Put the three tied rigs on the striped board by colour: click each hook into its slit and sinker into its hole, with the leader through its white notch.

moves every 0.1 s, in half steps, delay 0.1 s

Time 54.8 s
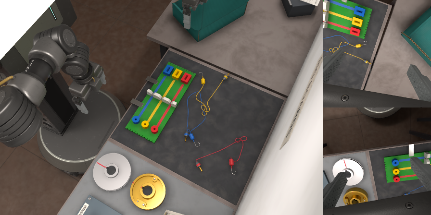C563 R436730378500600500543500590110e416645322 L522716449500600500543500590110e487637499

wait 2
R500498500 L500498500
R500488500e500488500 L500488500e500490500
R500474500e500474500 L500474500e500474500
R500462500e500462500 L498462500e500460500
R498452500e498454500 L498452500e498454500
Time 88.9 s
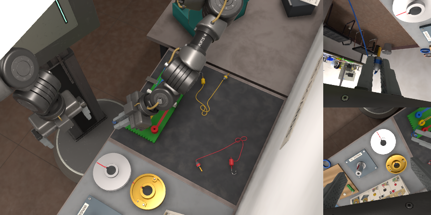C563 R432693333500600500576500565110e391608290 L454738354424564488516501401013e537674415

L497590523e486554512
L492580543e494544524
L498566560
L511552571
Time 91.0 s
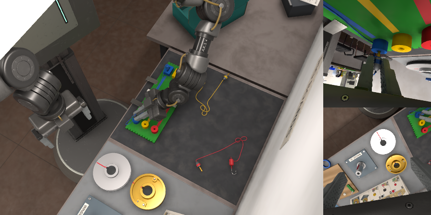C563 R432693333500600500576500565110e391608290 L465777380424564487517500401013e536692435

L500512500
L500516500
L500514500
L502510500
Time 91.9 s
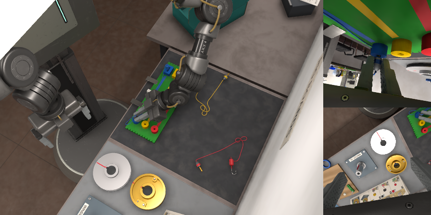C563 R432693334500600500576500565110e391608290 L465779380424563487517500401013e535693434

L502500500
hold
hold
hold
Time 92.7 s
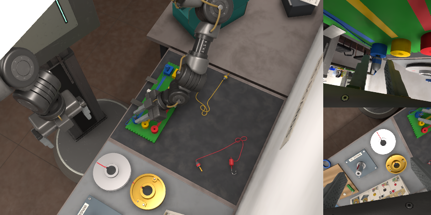C563 R432693333500600500576500565110e391608290 L466778380424564487517500401027e536692434

L565440531512496497500
L581446546538486487500
L586464559566476476503
L587480563580468466500
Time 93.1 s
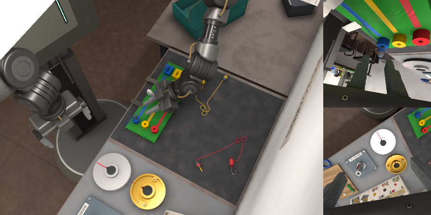C563 R432693333500600500576500565110e391608290 L478768386427568491521510403027e541681441

L587490563583464459507e509448459
L588498565581460452500e503456454
L590502567576458447504e499470453
L590506567568456440500e495480456
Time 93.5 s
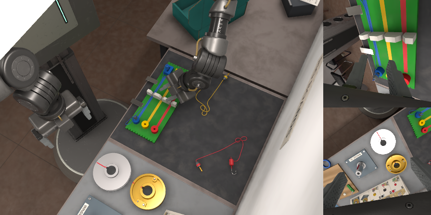C563 R432693333500600500576500565110e391608290 L496765399447583518552548429034e544670435

L592508566562454433503e494474440
L592510564557454429500e489474437
L593512562551456424500e483482432
L591518560540462428500e483500448
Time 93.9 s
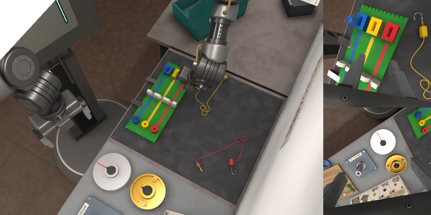C563 R432693334500600500576500565110e391608290 L514766412475587543588538473041e543665426

L584524558529470440500e488516466
L564522544515482461500e494518491
L542518531
L522510515
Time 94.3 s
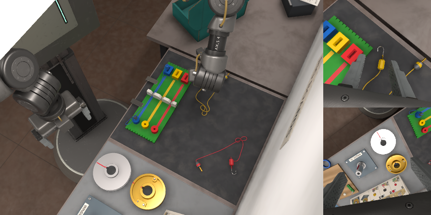C563 R432694333500600500576500565110e391608290 L529770422498582558600504498041e540667419

L507504504501500498500
hold
hold
hold
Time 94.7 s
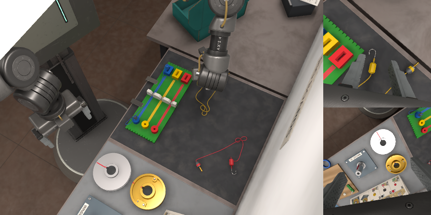C563 R432693333500600500576500565110e392608290 L533771425500581559600500500041e540668419

L498508500
L498518500500502500492
L498534500
L500544500500502500488
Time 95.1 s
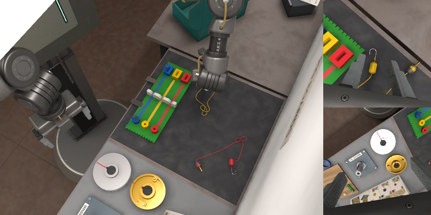C563 R432693333500600500576500565110e392608290 L533773425501581559600500499041e540669419

L500546500
L500544500
L498538500498500500500
L500530500
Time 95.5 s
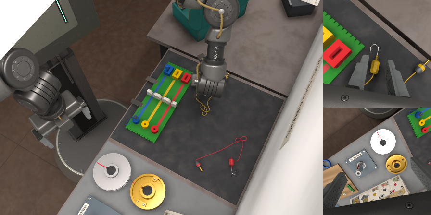C563 R432693333500600500576500565110e392608290 L533782425501581559600500498029e537676417

L500520500
L500512500500500500500
hold
hold
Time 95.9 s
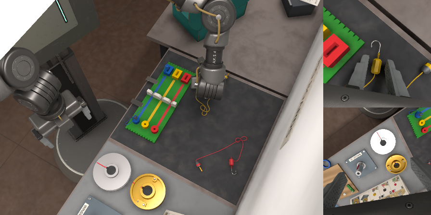C563 R432693333500600500576500565110e392608290 L533787425501581559600500498029e536680416

L500500500
L500500500500500500471
hold
hold
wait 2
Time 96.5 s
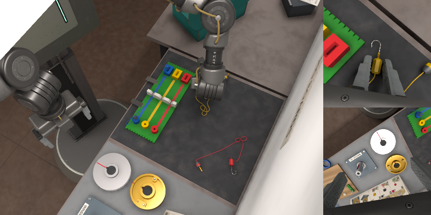C563 R432693333500600500576500565110e392608290 L533787425501581559600500498021e536680416

hold
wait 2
L498484500
L498468500501502504500
L496446501499514521500e519452512
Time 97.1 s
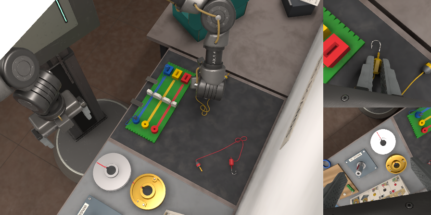C563 R432693333500600500576500565110e392608290 L533786425501581559600500498013e536679416

L494432501498530542500
L492432502493546564500
L488442503488556579500
L483450504482562587500
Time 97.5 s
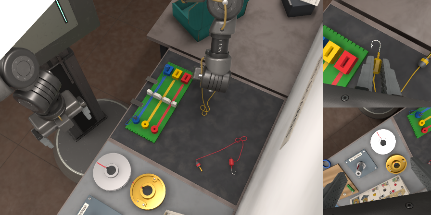C563 R432693333500600500576500565110e391608290 L532774425491581558594526479013e540668420

L476454504476564588500
L468460506469562586500e507468513
L460466506463562585500e506480517
L452474507454560583500e510496531
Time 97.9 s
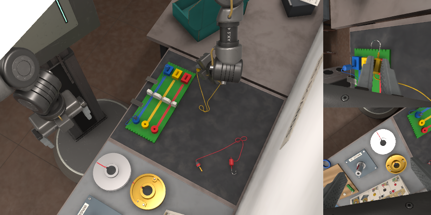C563 R432693333500600500576500565110e391608290 L528764426467577555547564439013e542661424

L449482508450556582500
L445490509444554582500e506518532
L442496508441550578500e504524524
L440510508440544568500e501536531
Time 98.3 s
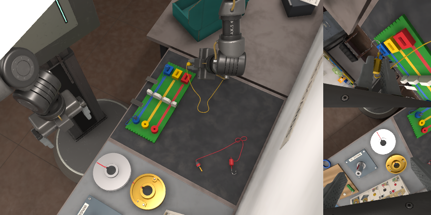C563 R432693333500600500576500565110e391608290 L517760427445568548482546413013e544662429

L442524508446536556500e498546525
L459542508465522535500e492552510
L481552505e487554499
L494550501
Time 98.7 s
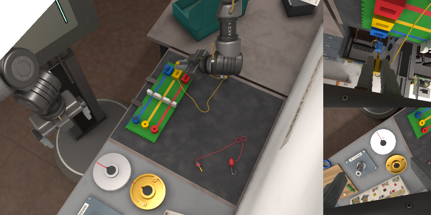C563 R432693333500600500576500565110e391608290 L507763429431559542451503413013e543670433

L498538499
L500524500
L498516500
hold
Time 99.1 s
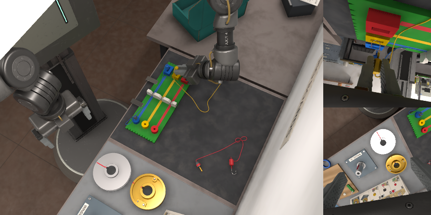C563 R432693333500600500576500565110e391608290 L506773429430559541449500414013e541677431

L500502500
hold
hold
hold
L500504500
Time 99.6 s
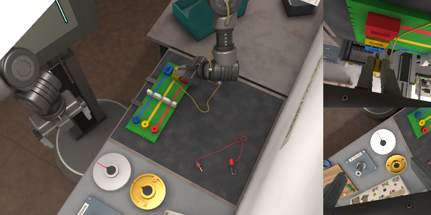C563 R432693333500600500576500565110e391608290 L506774429430559541449500414013e541678431

L500508500
L498516500
L498518500
L500518500
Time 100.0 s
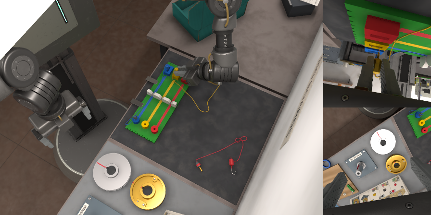C563 R432693333500600500576500565110e391608290 L506776429430559541449500414013e540679430

L500518502
hold
hold
hold
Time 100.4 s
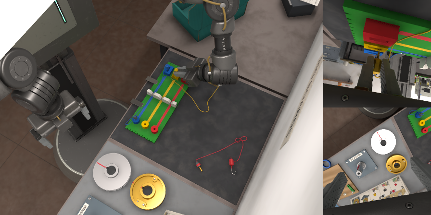C563 R431693333500600500576500565110e391608290 L506776429430558542449501414013e539681428

hold
hold
L500508502
L500502502498500499514
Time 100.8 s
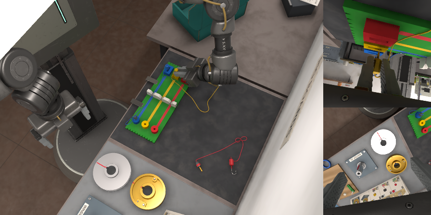C563 R431693333500600500576500565110e391608290 L506776429430557542449501414013e539681428

L500500500
hold
hold
L498498500
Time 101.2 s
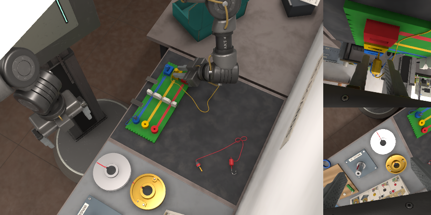C563 R432693333500600500576500565110e391608290 L506776429430558541449500414027e540680430

hold
hold
hold
L509490494
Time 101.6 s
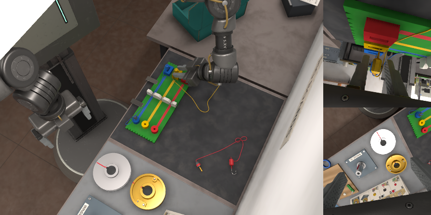C563 R432693333500600500576500565110e391608290 L506776429430558541449500414027e540680430

L520476489498500499500
L543456481493506498500
L563446481485518496503
L568460483469544489500
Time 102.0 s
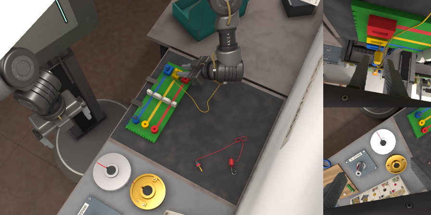C563 R432693333500600500576500565110e391608290 L512770426432561541447498415027e541676429

L564480493453568485503e515434513
L561496497449584484500e515450519
L563504497453592483504e510464524
L565508495461596483500e507476511
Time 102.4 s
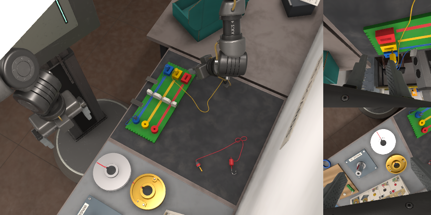C563 R432693333500600500576500565110e391608290 L523766425455577545418484445033e544663430

L564510493471598482504e503484503
L566512492481600482500e500496502
L566510490489600482500e500502500
L564510491495596481500
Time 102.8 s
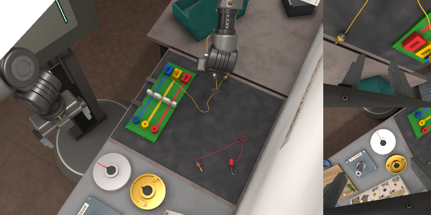C563 R432693333500600500576500565110e391608290 L538768423502590543403491523041e545660432

L560510494502584481500e499508494
L552508494503554487500e499516506
L542508496502526493500e501514512
L524506498501508498500e500512508
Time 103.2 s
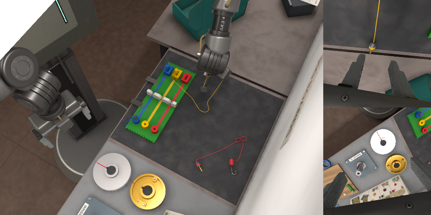C563 R432693333500600500576500565110e391608290 L549770422530589535425500566041e545661432

Le500502500
L500500500
hold
hold
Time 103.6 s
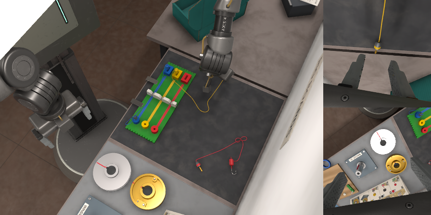C563 R432693333500600500576500565110e391608290 L552771421531588534427500568041e545663433

hold
L503510503
L506520507500500500491
L509536512e497532511
